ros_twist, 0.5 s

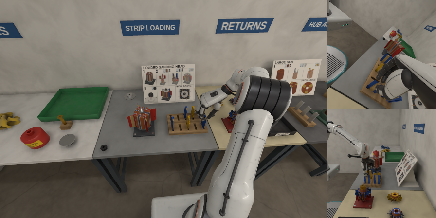R 582 -169 127, 0 0 -100, 1 100 0, 16, tips 21 48 176, 34 85 178, 9 85 177, -14 57 94, -30 56 85. Base. Camera 24 148 756, 72 -6 -69, -9 -100 0

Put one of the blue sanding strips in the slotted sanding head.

twist: {linear: {x: -0.001, y: 0.001, z: -0.015}, angular: {x: 0.00, y: 0.00, z: 0.00}}
gripper: {position: 0.016}
thumb: {thumb_x: 0.000, thumb_y: 0.000, thumb_z: 0.000}
index: {index_x: 0.000, index_y: 0.000, index_z: 0.000}
middle: {middle_x: 0.000, middle_y: 0.000, middle_z: 0.000}
ring: {ring_x: 0.000, ring_y: 0.000, ring_z: 0.000}
little: {little_x: 0.000, little_y: 0.000, little_z: 0.000}
cmd_vel: {linear: {x: 0.000, y: 0.000}, angular: {z: 0.000}}
